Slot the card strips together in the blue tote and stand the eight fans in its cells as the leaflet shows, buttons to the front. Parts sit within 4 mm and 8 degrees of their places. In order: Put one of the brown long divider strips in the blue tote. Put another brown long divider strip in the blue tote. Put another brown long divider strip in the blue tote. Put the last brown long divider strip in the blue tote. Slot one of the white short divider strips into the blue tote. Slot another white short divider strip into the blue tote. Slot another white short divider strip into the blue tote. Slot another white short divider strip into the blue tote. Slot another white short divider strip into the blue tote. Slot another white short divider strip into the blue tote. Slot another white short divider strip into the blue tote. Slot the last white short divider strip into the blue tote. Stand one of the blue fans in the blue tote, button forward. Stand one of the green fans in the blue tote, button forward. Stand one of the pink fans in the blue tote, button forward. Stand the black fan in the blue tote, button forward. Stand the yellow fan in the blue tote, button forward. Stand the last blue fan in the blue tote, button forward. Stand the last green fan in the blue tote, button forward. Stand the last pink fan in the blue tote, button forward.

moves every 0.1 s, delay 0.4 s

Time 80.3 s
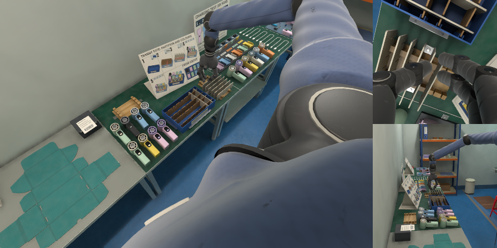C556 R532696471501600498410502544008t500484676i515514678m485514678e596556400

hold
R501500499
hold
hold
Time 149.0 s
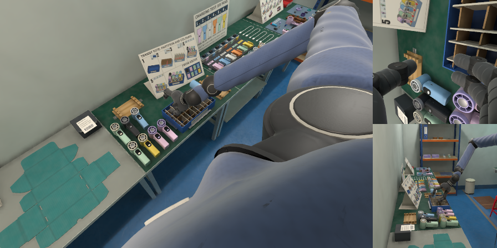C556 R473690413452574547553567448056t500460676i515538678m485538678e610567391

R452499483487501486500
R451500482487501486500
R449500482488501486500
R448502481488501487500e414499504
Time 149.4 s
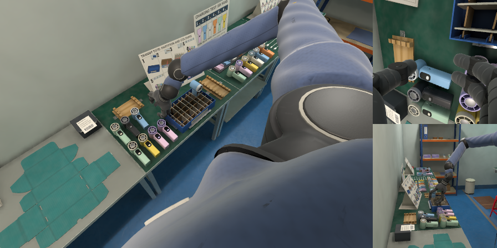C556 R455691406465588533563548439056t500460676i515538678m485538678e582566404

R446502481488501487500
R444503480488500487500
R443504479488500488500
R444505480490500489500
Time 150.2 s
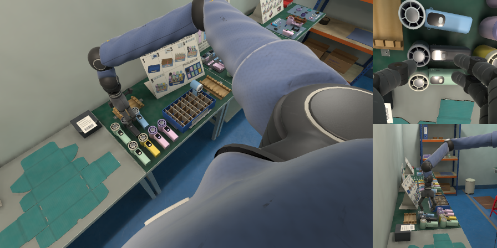C556 R415693392500600500572500430056t500460676i515538678m485538678e514568407

hold
hold
hold
hold
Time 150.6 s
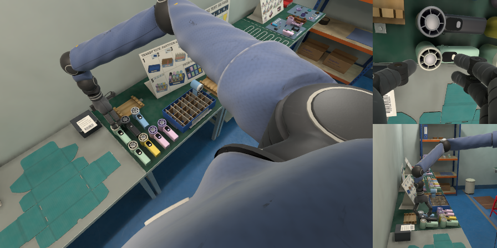C556 R399697386510599491571486431056t500460676i515538678m485538678e489565400

R499511500500501500500
R500523501
R500527501
R498520501
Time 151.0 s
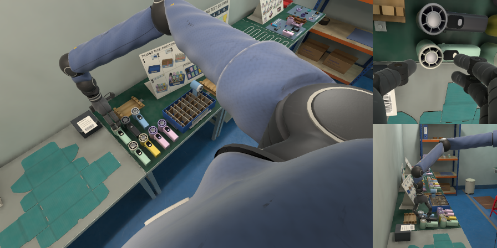C556 R398698386510599490571486431056t500460676i515538678m485538678e487565399

R498514500
R499508500
R500502500
hold
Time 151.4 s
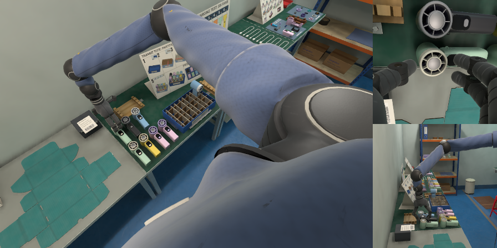C556 R398705387510599490570486430056t500460676i515538678m485538678e486570398

hold
hold
Rt500504500i500496500m500496500
Rt500511500i500489500m500489500
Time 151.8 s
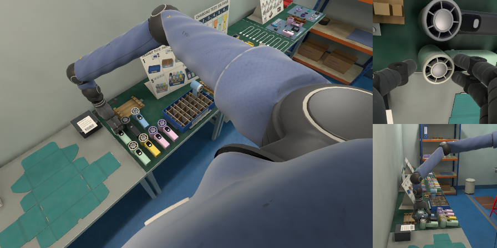C556 R398710387510599490570486430056t500460676i515538678m485538678e485573397

Rt500505500i500496500m500496500
Rt500513497i500490498m500489498
Rt500520494i500485496m500484496
Rt500522492i500483495m500482495
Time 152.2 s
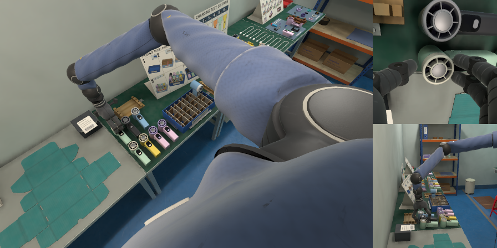C556 R398710387510599490570486430052t500462676i515537678m485537678e485573397

Rt500522493i500481495m500480495
hold
hold
R501488498i500481495
R503475497501500501500
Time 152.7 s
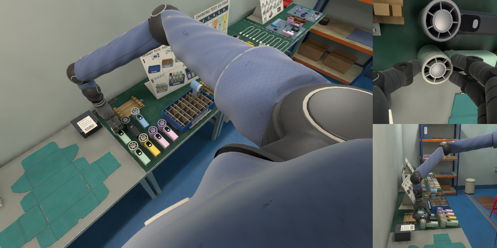C556 R398710387510599490570486430042t500469676i515533678m485533678e485573397

R507459497503501503500
R513450497505501505500
R521445500506501507500e543466520
R527444502507500509500
R534447507509500510500
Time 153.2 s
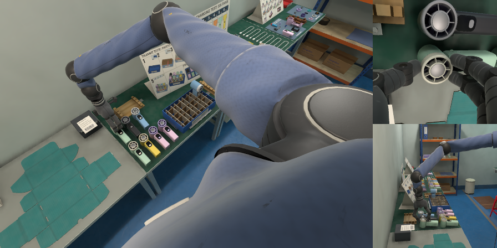C556 R399706387509599490570487430042t500468676i515532678m485532678e487570398

R539452511509501511500
R545462514509501512500
R547468517510501512500e580485508
R549476518510501512500e580485503
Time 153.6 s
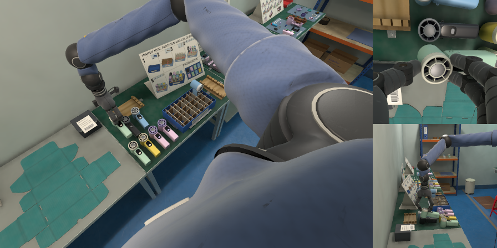C556 R406683388499600500570501429041t500468676i515532678m485532678e505556407

R547481518510501512500e580491498
R546487518510501511500e581503493
R544491518510501511500e582511488
R543493518509501511500e583512482
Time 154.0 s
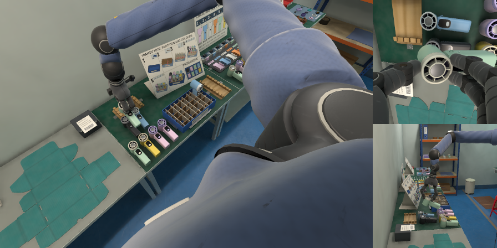C556 R423667394481597515567524430041t500468676i515532678m485532678e536547412

R543498518509501511500e583516476
R543499519509501511500e583517470
R543502518509500511500e582516465
R544503519510500512500
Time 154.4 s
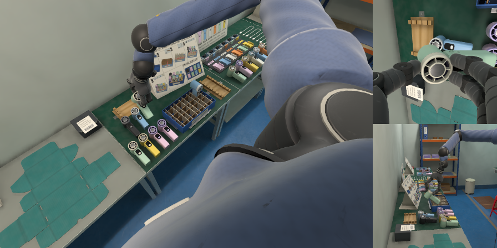C556 R441661403466589529560545434041t500468676i515532678m485532678e568547409

R547505521510501513500
R549507522510501513500
R549508524511500513500
R550512524511500513500
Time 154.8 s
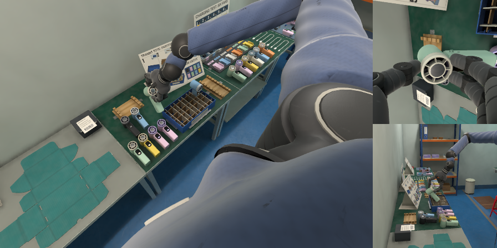C556 R458661412453579540551561440041t500468676i515532678m485532678e600552398

R552514526511500513500
R553516527511501512500
R551518526510501511500
R543519521508500509500
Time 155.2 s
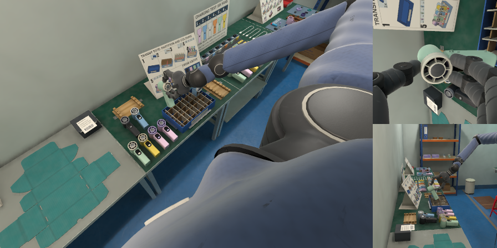C556 R477664422442563551539577449041t500468676i515532678m485532678e626557382

R532517516507500507500
R520512510
R509506503502500502500
hold
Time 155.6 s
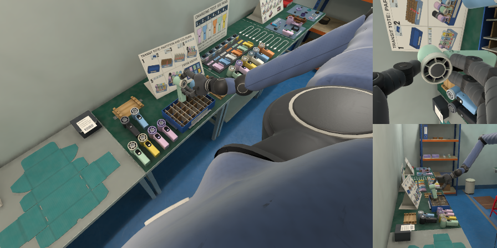C556 R498670434434546560525588460041t500468676i515532678m485532678e637557372

hold
R500498499
R500500499501501500500
R499505500
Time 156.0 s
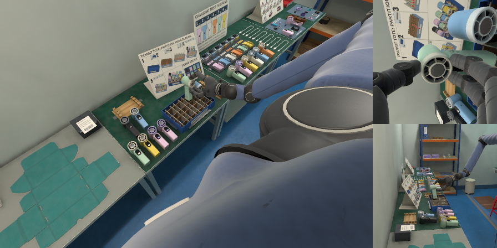C556 R508676439431538562519592465041t500468676i515532678m485532678e637559372

R498508501501500501500
R499506502
R499503501
R500502501502500500500
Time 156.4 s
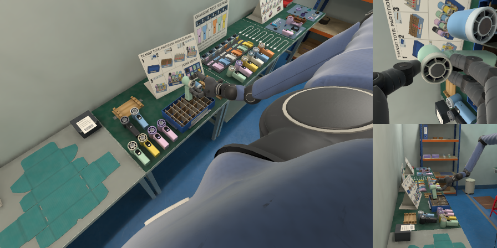C556 R508676439431537562519592466041t500468676i515532678m485532678e636560373

R500503497504500500500
R501506491507501500500
R500510487509501500500
R499518484511500500500
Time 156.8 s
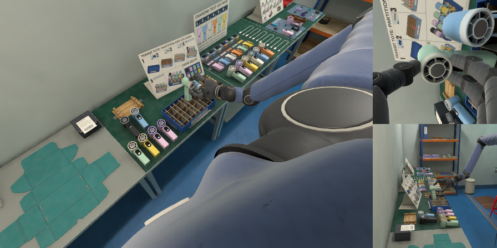C556 R507679440431536562518592466041t500468676i515532678m485532678e634562374

R499521487510500501500
R499521492
R500518496e489521503
R500514498501500500500
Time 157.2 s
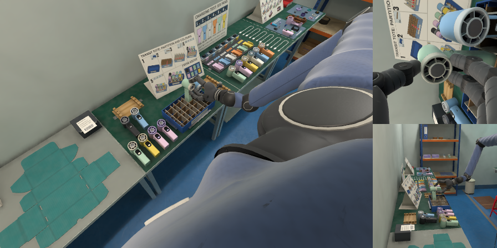C556 R508682438431531566518595474041t500468676i515532678m485532678e630567377

R501509498
hold
R500500499
hold
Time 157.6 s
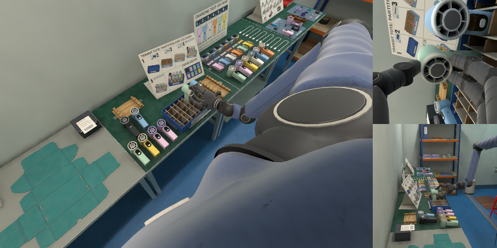C556 R508691435431525568517597483041t500468676i515532678m485532678e623577380

hold
R500498499500500500500
hold
hold
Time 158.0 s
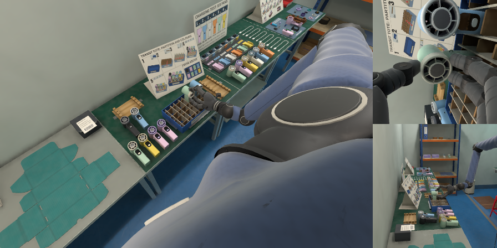C556 R508694435431524568518597483041t500468676i515531678m485532678e622579381

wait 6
Rt500512497i500491498m500491498
Rt500499500i500499500m500499500
Rt500498500i500501500m500501500
Rt500498500i500503500m500503500
Rt500497500i500504500m500504500
Rt500495500i500505500m500505500
hold
Rm500502500
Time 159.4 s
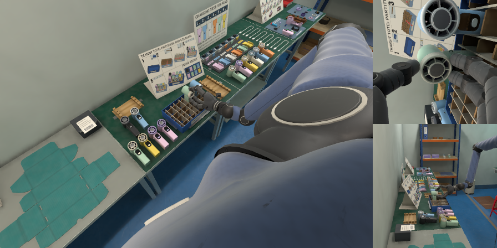C556 R508694435431524568517597483045t500465676i515533678m485533678e622579381

hold
hold
R502498496
R505497492
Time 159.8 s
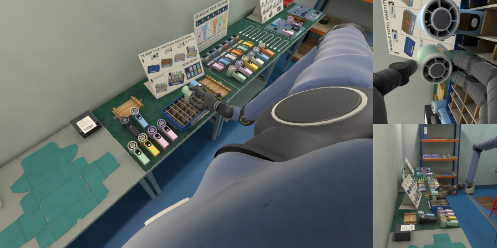C556 R508694435431524568517597483055t500460676i515538678m485538678e622579381

R504495487498500497500
R496492482494500494500
R485489477490500490500
R476490474485500486500
R472492473483500484500
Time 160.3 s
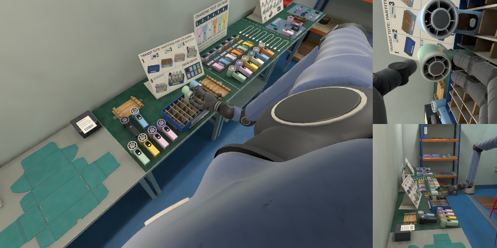C556 R509693433431525568518597483055t500460676i515538678m485538678e623579380

R474495476484500484500
R477496481485499485500
R479496483485499485500
R480497484485499485500
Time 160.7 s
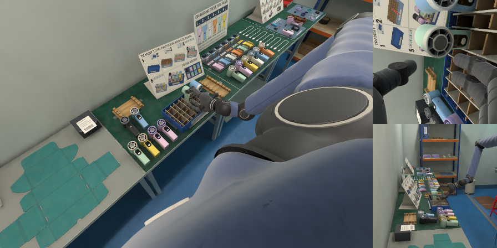C556 R502691424437546563532589468056t500460676i515538678m485538678e628570378

R480497484486500486500e479493518
R479497486486500486500e469495524
R479498486486500485500e460497529
R479499486485500485500
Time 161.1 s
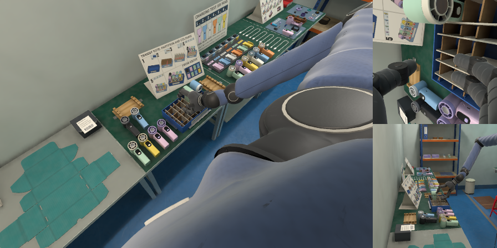C556 R493690416449569551549572452056t500460676i515538678m485538678e628564379

R478499485485500484500
R475500483484501483500
R471501482482501481500
R469502480481501480500
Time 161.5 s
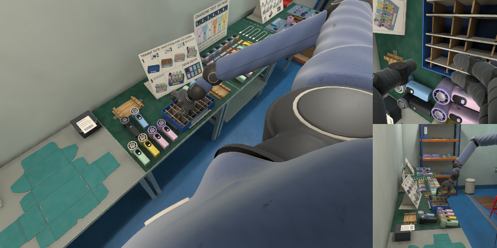C556 R485691409463585536561552440056t500460676i515538678m485538678e617562388

R468504479482500480500
R469506478484500482500
R473510481486501484500
R479511485489501488500
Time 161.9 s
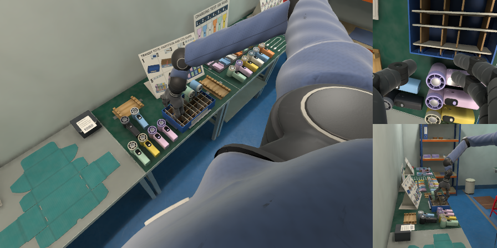C556 R476692402483597515570522432056t500460676i515538678m485538678e592563401

R488507491
hold
R501499497500500499500
hold
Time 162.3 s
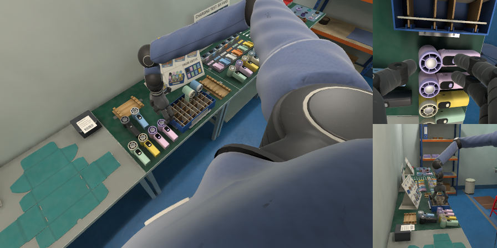C556 R466696394506600493571491430056t500460676i515538678m485538678e561565409

hold
R498511500
R498522501
R499525501
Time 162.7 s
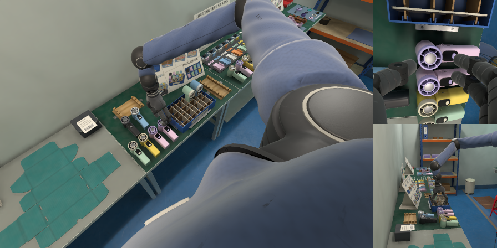C556 R464697392510599490570486430056t500460676i515538678m485538678e553567410

R498520501
R498514500
R499508499
R499503499
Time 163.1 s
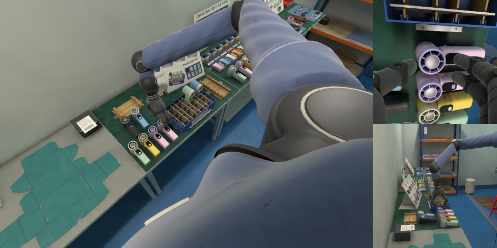C556 R464703393510599490570486430056t500460676i515538678m485538678e551570410

R499500499
hold
hold
Rt500504500i500496500m500496500
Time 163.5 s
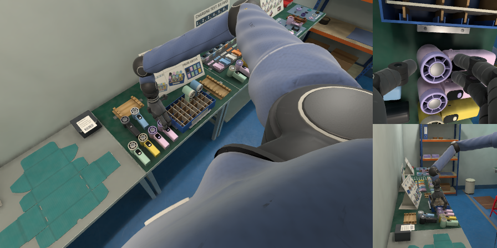C556 R463709393510599490570486430056t500460676i515538678m485538678e549573409

Rt500511500i500489500m500489500
Rt500505499i500496499m500495499
Rt500513497i500488498m500489498
Rt500520493i500484495m500485495
R500499499t500522493i500482496m500484496
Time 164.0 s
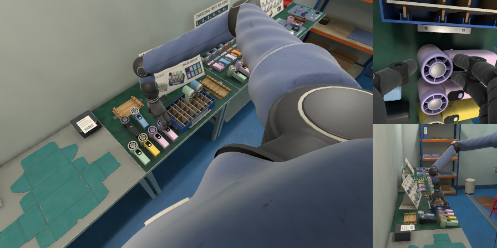C556 R463709393510599490570486430052t500462676i515537678m485537678e549574409

Rt500523492i500481495m500483495
Rt500522493
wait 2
R500487499
R501474500501500501500
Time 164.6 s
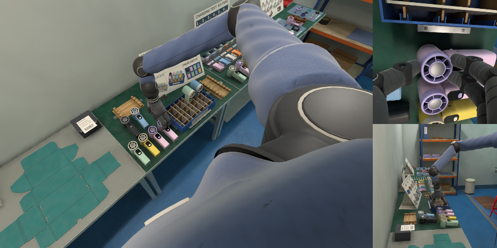C556 R463709393510599490570486430042t500467676i515532678m485531677e549574409

R504458502506500507500
R508450503511501513500e553471498
R514450506514502517500e566468493
R515456508516501519500
R518464511516501520500
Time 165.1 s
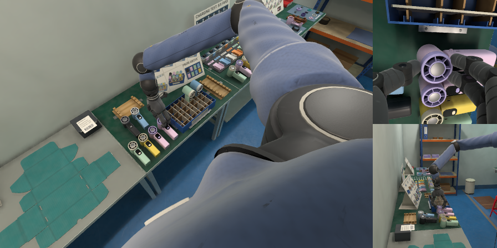C556 R463703394508599491570488430042t500467676i515532678m485531677e551571409

R519469513516502520500
R520475515516502519500
R520481516515501518500
R520485517514501517500
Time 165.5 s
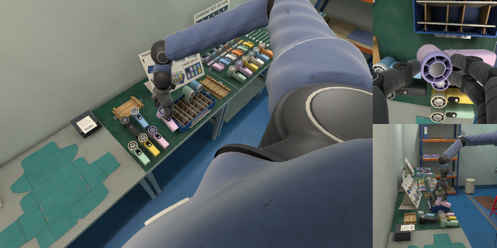C556 R468684398484598513568521430042t500467676i515532678m485531677e576560407

R521489517513501516500
R521493516513501515500
R522495517513501515500
R522497518512501515500
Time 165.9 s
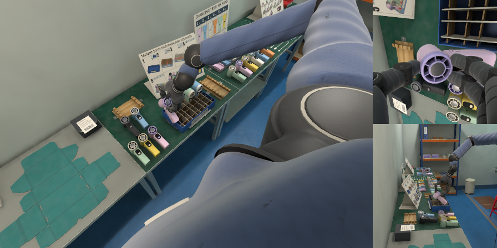C556 R474674405460585534557552436042t500468676i515532678m485531677e607560394

R523500520512501515500
R524504522513501516500
R525507522514500515500
R524511521513501513500
